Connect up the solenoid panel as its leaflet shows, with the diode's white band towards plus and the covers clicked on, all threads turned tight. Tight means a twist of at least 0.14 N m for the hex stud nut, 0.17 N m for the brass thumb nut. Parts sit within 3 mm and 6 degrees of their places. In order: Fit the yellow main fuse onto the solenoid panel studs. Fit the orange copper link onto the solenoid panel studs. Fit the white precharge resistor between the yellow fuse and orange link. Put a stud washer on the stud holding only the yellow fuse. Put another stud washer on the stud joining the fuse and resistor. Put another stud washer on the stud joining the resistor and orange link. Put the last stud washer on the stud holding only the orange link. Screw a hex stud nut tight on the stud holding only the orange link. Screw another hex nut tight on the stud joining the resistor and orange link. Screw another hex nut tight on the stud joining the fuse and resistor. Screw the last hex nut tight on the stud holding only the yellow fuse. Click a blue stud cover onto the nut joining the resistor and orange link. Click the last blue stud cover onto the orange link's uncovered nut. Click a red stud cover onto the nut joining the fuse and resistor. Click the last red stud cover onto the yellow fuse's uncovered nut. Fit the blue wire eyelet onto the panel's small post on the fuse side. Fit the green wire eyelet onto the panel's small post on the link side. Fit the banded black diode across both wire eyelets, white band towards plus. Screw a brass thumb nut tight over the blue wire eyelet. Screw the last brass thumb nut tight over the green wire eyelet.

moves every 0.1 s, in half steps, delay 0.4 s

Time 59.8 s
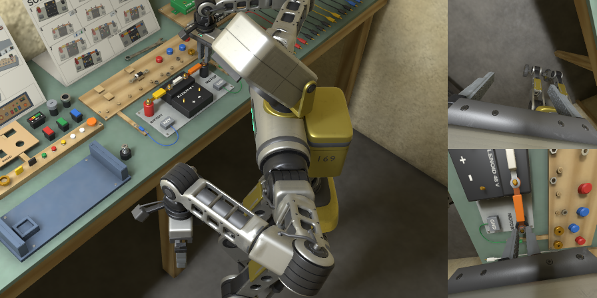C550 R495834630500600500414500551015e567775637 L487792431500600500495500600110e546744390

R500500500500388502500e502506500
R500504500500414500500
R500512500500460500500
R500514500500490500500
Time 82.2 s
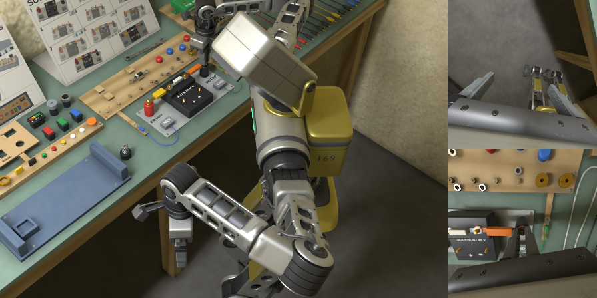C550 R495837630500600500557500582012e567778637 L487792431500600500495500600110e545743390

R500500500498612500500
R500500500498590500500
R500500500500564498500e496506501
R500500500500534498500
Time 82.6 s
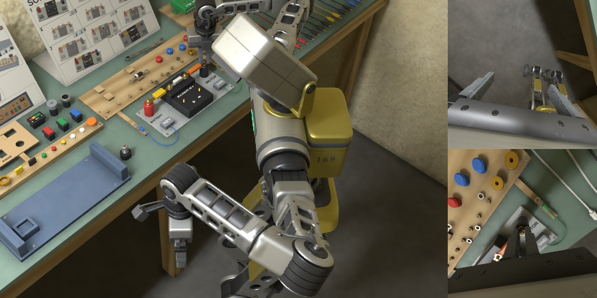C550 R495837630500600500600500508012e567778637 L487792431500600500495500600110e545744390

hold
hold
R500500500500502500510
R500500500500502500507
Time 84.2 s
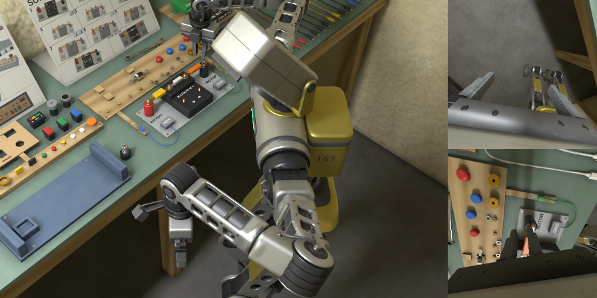C550 R490833634500600500597500475019e563778639 L487792431500600500495500600110e545744390

R456534533500398502500
R466526527500418502500
R474518518502442500500
R487510510502470500500
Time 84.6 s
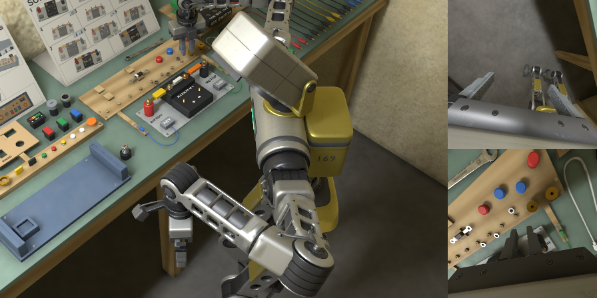C550 R480838642500600500585500552019e553778641 L487792431500600500495500600110e545744390

hold
hold
hold
R500514500500498500500
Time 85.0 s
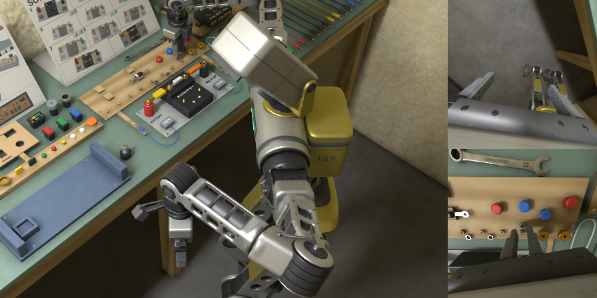C550 R473843647501600500546500589019e544777642 L487792431500600500495500600110e545744390

R500528500
R500530500500498500500
R500524498
R500512498
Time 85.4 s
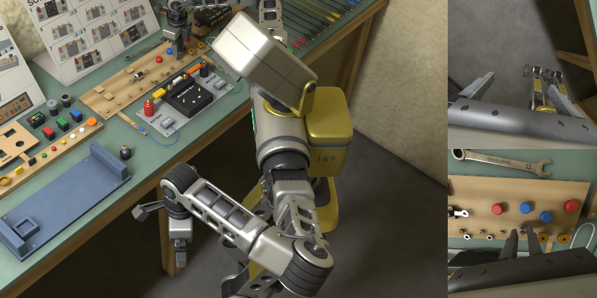C550 R473844647500600500545500590019e544777642 L487792431500600500495500600110e545744390

hold
hold
R500500500500500500481
hold
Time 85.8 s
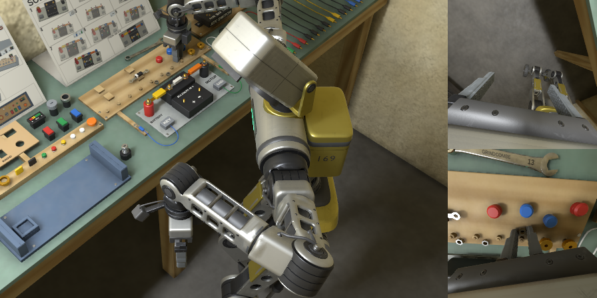C550 R473850647500600500543500590019e543777642 L487792431500600500495500600110e545744390

hold
hold
R500490500
R500470500
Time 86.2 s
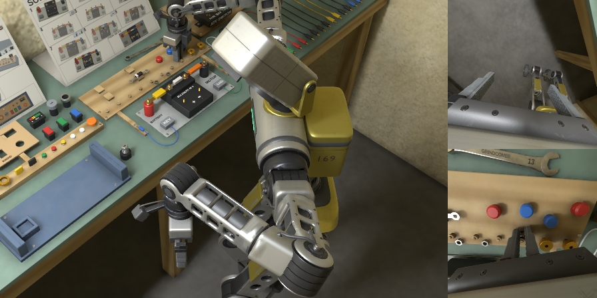C550 R473850647500600500543500590012e543777642 L487792431500600500495500600110e545744390

R501462494500476500500
R505466481500436500500e512504498
R506474471500408500500e514506498
R507478469500396500500e512504496
R507482469500394500500e508502499
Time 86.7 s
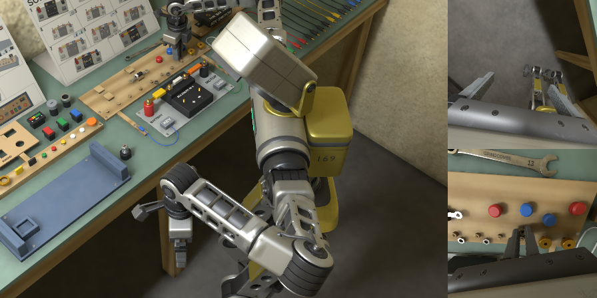C550 R473847647500600500543500590012e543777642 L487792431500600500495500600110e545744390

R507484467500394500500
R507484467500392500500
R507482469500392500500
R507484469500394498500
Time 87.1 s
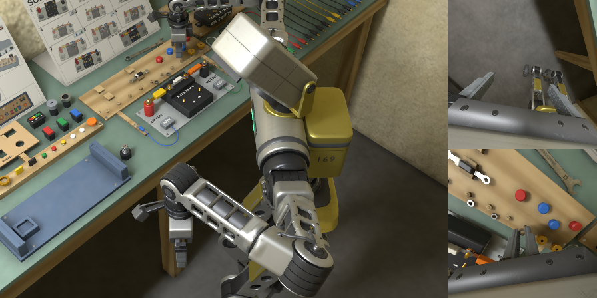C550 R474840642500600500483500599012e546778642 L487792431500600500495500600110e545744390

R507484469500394498500
R507484467500394500500e502504500
R509484466500394500500e504506497
R507484469500392500500e500502498
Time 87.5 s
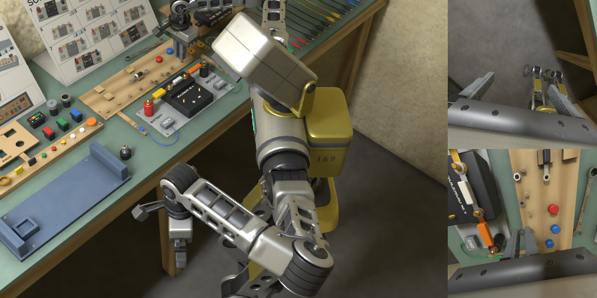C550 R475837635499600500416499555012e548777642 L487792431500600500495500600110e545744390

R507490469500392500500e498500498
R507498467500394500500e498500498
R507500467500394500500e496500499
R505500469500394500500e496500501
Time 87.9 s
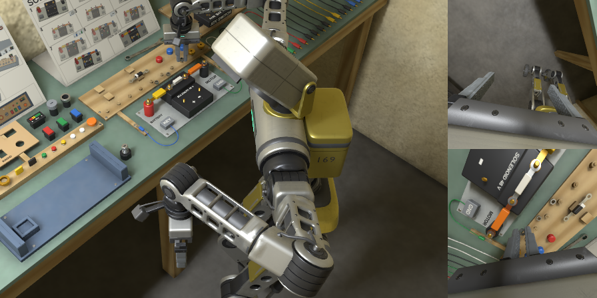C550 R477833627500600500402500478012e548778642 L487792431500600500495500600110e545744390

R505500469500394500500e496502501
R506500473500408500500
R505500479500428500500
R504500487500454500500
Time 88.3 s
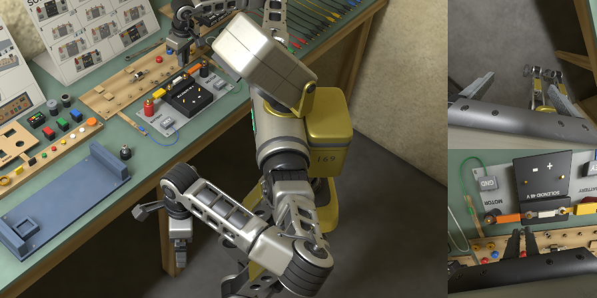C550 R479832620500600500449500414012e548778642 L487792431500600500495500600110e545744390

R501500494
hold
R500500500500500500500
hold
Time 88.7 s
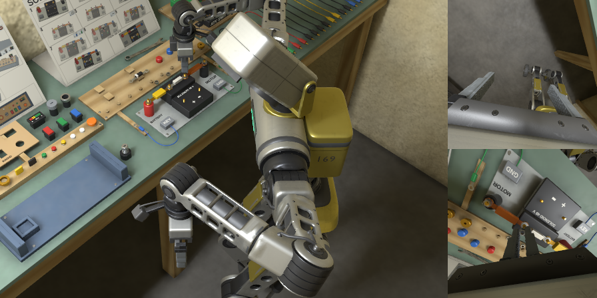C550 R480832614500600500515500401012e547778642 L487792431500600500495500600110e545744390

hold
R500508500
R500518500
R500520500
R500518500
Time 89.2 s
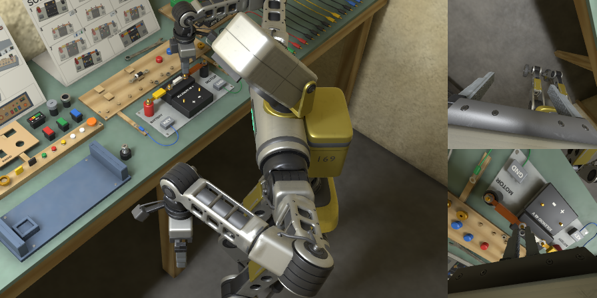C550 R480832614500600500524500403012e547778642 L487792431500600500495500600110e545744390

R500510500
hold
hold
R500502500500546500500
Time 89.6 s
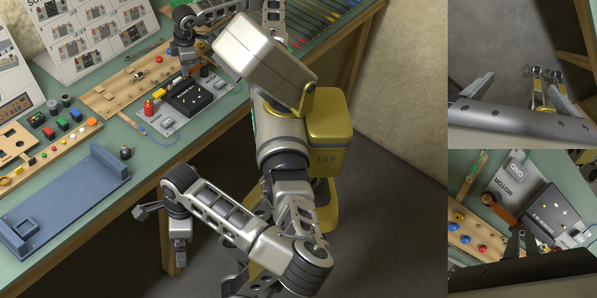C550 R480835614500600500524500403012e547777642 L487792431500600500495500600110e545744390

R500502500500592500500
R500502500498608500500
R500502500498610500500e500506500 Le500498500
R500502500500610498500
R500502500498610498500
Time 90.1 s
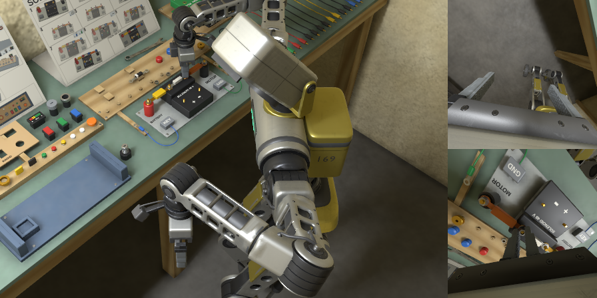C550 R480836614500600500510500400012e547777642 L487792431500600500495500600110e545744390

R500502500498610500500
R500502500500610500500
R500502500500610500500e500502498
R500502500500610500500
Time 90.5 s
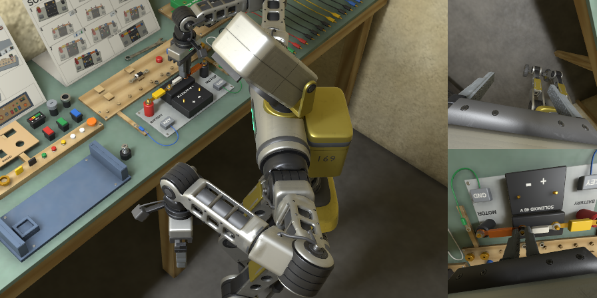C550 R480836614500600500434500425012e546778642 L487792431500600500495500600110e545744390

R500502500500610500500
R500502500500610500500
R500502500500610500500e502506500 Le500498500
R500502500498610500500
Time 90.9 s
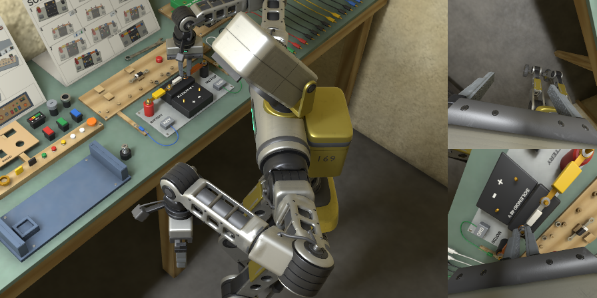C550 R480836614500600500400500498012e546777642 L487792431500600500495500600110e545744390

R500502500498610500500
R500502500500610500500
R500502500500608498500
R500502500500608498500
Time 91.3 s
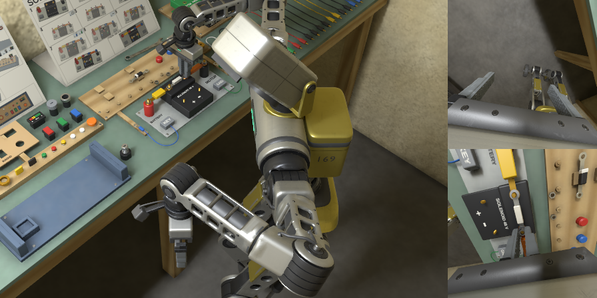C550 R480836614500600500431500573012e547778642 L487792431500600500495500600110e545744390

R500502500500610500500e500504498
R500502500500604500500
R500502500500564500500
R500502500500522500500
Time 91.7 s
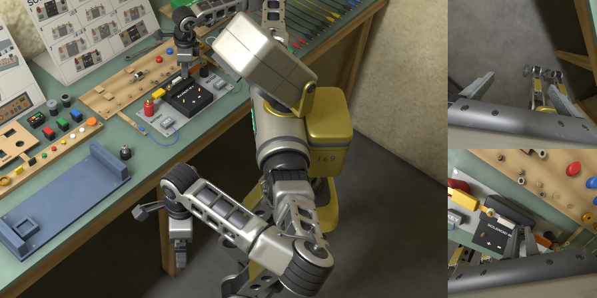C550 R480836614500600500507500600012e547777642 L487792431500600500495500600110e545744390

hold
hold
R500502500500498500510
R500502500500498500503
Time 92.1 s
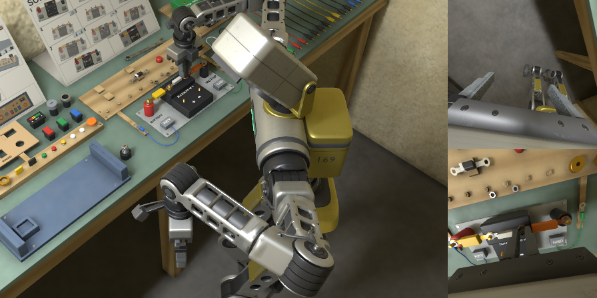C550 R480836614500600500569500573012e547778642 L487792431500600500495500600110e545744390

R500500500
R500494500
R500486500500492500500
R500488500500454500500
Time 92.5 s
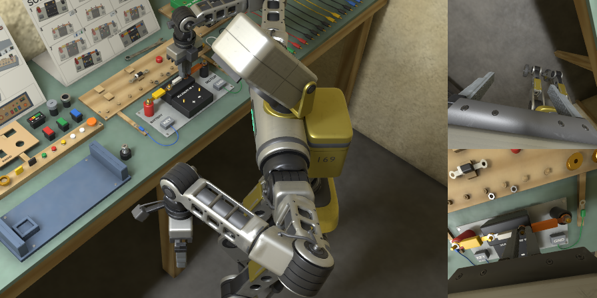C550 R480836614500600500570500571020e547778642 L487792431500600500495500600110e545744390

R498496500500412500500
R498500500500394500500e500504500 Le500500498
R500500500500390500500
R500500500500390500500
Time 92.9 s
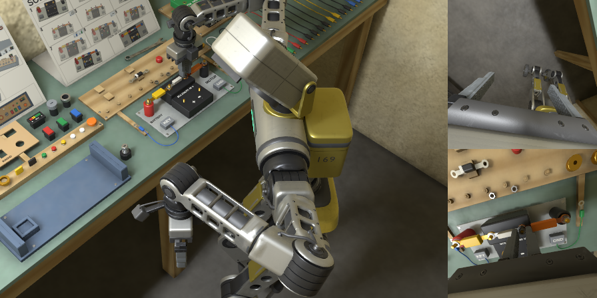C550 R480835614500600500568500573015e547778642 L487792431500600500495500600110e545744390

R500500500500390500500
R500500500500388500500
R500500500500388500500e502502498
R500500500500390500500
